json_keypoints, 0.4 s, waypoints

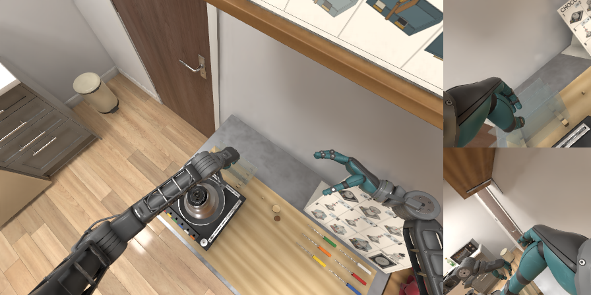R 357 -309 424, -1 94 -34, 100 1 1, 96, tips 15 -12 123, 21 106 124, 4 106 125, -13 107 122. L 450 -37 211, 1 -1 -100, -69 73 -2, 17, tips 15 -31 124, 21 -63 125, 4 -63 125, -12 -64 122. Base. Head 0 68. Camera 217 0 984, 37 0 -93, 0 -100 0
{"right": {"points": [358.1, -421.6, 465.4, 299.1, -309.6, 423.7, 415.1, -308.0, 425.1], "thumb": [15.0, -12.0, 123.1], "index": [21.1, 105.6, 124.2], "middle": [4.0, 106.3, 125.3], "ring": [-12.5, 106.7, 121.6]}, "left": {"points": [448.5, -35.3, 330.6, 437.3, -23.7, 210.3, 462.6, -50.4, 211.0], "thumb": [15.0, -31.1, 124.1], "index": [20.9, -62.7, 125.1], "middle": [3.9, -63.0, 125.0], "ring": [-12.1, -63.9, 121.9]}, "base": [0.0, 0.0, 0.000], "head": [-0.002, 1.190]}

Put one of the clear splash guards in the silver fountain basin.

{"right": {"points": [358.3, -421.8, 465.5, 299.3, -309.8, 423.8, 415.3, -308.2, 425.3], "thumb": [14.9, -12.0, 123.1]}, "left": {"points": [449.6, -36.5, 294.2, 437.2, -23.7, 174.1, 462.5, -50.4, 174.3], "thumb": [14.9, -31.6, 124.1], "index": [20.8, -62.9, 125.2], "middle": [3.8, -62.7, 125.3], "ring": [-12.1, -64.3, 121.9]}, "base": [-0.1, -0.1, 0.000], "head": [-0.005, 1.190]}
